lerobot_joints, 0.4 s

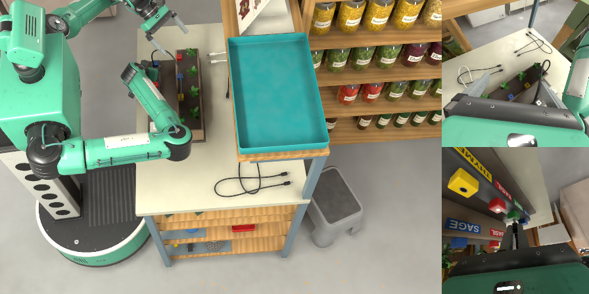R joints 80 -2 -102 110 -143 58 -115, 401 257 87, 32 62 -72, -89 45 0, 11. L joints 53 55 -28 135 -103 82 18, 504 194 316, 54 -50 -68, -72 -69 -6, 110. Torso joints 608. Base. Camera 512 -987 1649, 6 47 -88, 99 -15 -1
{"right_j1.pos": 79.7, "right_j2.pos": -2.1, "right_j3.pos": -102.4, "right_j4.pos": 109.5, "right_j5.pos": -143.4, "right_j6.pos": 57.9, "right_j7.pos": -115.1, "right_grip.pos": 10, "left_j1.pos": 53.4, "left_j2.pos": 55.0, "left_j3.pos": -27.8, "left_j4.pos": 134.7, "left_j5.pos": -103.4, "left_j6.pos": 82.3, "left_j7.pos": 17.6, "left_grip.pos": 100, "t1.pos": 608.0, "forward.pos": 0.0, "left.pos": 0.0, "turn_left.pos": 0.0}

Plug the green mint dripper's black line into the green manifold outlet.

{"right_j1.pos": 79.1, "right_j2.pos": -2.2, "right_j3.pos": -103.0, "right_j4.pos": 109.1, "right_j5.pos": -144.0, "right_j6.pos": 57.6, "right_j7.pos": -115.0, "right_grip.pos": 0, "left_j1.pos": 53.3, "left_j2.pos": 55.1, "left_j3.pos": -27.7, "left_j4.pos": 134.6, "left_j5.pos": -103.3, "left_j6.pos": 82.2, "left_j7.pos": 17.4, "left_grip.pos": 100, "t1.pos": 607.9, "forward.pos": -0.2, "left.pos": -0.1, "turn_left.pos": 0.0}
